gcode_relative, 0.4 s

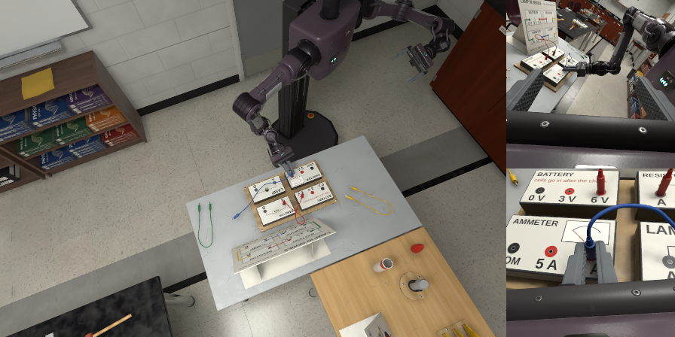R 277 -476 63, 82 -21 -53, -25 -97 0, 11. L 403 102 391, -21 -97 -7, -89 16 43, 110. Base. Camera 653 -976 1437, -35 26 -90, 72 69 -8

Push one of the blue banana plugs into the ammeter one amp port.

T1 G91 G1 X-0.6 Y0.6 Z-3.0 A0.0 B0.0 C0.0 S0.0
T2 G91 G1 X-0.8 Y0.8 Z0.2
